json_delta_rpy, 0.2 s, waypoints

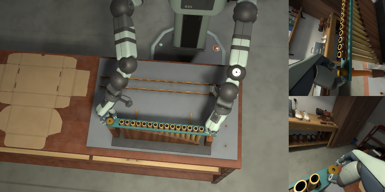R 695 -325 254, 35 20 -91, 50 -86 0, 12, tips 12 23 104, 13 56 105, 6 38 53, -8 36 47. L 696 96 257, 18 23 -96, -80 60 0, 9, tips 16 -26 104, 12 -59 105, 5 -37 54, -8 -35 48. Base. Camera 1066 -75 1664, -33 -8 -94, -10 99 -5

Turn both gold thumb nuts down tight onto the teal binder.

{"right": {"position": {"x": 0.3, "y": 0.5, "z": 0.1}, "rotation": {"roll": 0.0, "pitch": -0.1, "yaw": 0.1}, "grip": 0.00, "thumb": {"thumb_x": 2.1, "thumb_y": 12.9, "thumb_z": -3.7}, "index": {"index_x": 1.8, "index_y": -14.2, "index_z": -4.2}, "middle": {"middle_x": 0.0, "middle_y": 0.0, "middle_z": -0.1}, "ring": {"ring_x": 0.0, "ring_y": 0.0, "ring_z": -0.1}}, "left": {"position": {"x": -2.5, "y": -2.9, "z": -0.1}, "rotation": {"roll": 5.5, "pitch": -3.7, "yaw": -21.7}, "grip": 0.00, "thumb": {"thumb_x": -3.2, "thumb_y": -16.8, "thumb_z": -6.0}, "index": {"index_x": 3.2, "index_y": 18.8, "index_z": -5.6}, "middle": {"middle_x": 0.0, "middle_y": -0.8, "middle_z": -0.7}, "ring": {"ring_x": 0.0, "ring_y": -0.6, "ring_z": -1.4}}, "base": {"forward": -0.1, "left": -0.1, "turn_left": 0.0}}
